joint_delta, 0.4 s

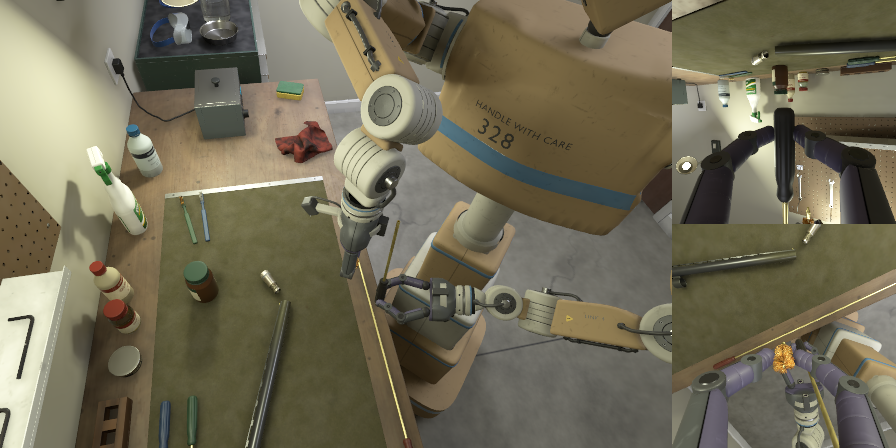R joints 123 10 -119 84 -71 34 -35, 432 -161 344, 0 0 -100, -96 -29 0, 16, tips 0 -17 145, 0 16 146. L joints 56 14 -120 89 31 -14 -30, 372 -106 165, 41 -88 -25, 91 42 0, 13, tips 0 15 145, 0 -14 146. Torso joints 720. Camera 744 -20 918, -51 -29 -81, -55 83 5

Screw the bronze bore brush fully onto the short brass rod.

R662425470465493686390485t500508497i500488496 L501500500501499499500487t500474486i500540476
